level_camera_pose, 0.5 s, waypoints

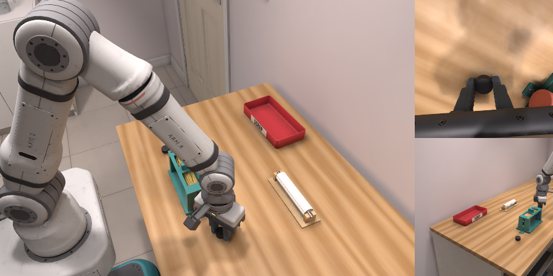R -14 734 453, 0 100 1, -80 0 59, 26. Base. Camera 750, -4 68 74, 100 7 0
R497683363500600501420500559026 B500500500

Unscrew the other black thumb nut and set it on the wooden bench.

R496683363500600501419500559041
